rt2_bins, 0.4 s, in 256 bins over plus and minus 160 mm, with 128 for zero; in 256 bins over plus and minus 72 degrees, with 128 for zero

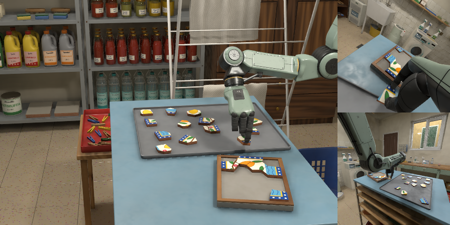R 404 325 71, -8 -4 -100, -46 89 0, 14, tips 19 31 149, 21 76 151, 8 53 77, -14 50 69. Base. Camera 53 1732 758, 38 -84 -39, -91 -41 1

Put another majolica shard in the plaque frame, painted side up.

0 91 205 134 128 128 124 255 128 128 128 128 128 128 128 129 127 128 129 127 128 128 128
